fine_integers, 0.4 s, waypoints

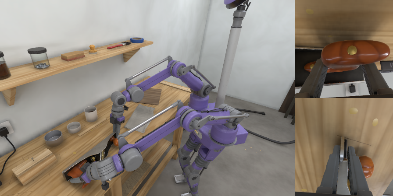R 638 107 41, 12 12 -99, -71 71 0, 14. L 822 328 21, 63 -42 -65, 55 83 0, 50. Camera 602 847 735, -17 -84 -51, -98 18 3
63826,10727,4138,-11375,27548,918,1386,82215,32784,2100,6579,21990,-3083,4970

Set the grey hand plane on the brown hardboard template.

62896,9468,7628,-11363,27547,1054,0,81322,31604,5706,6487,21904,-3022,3978
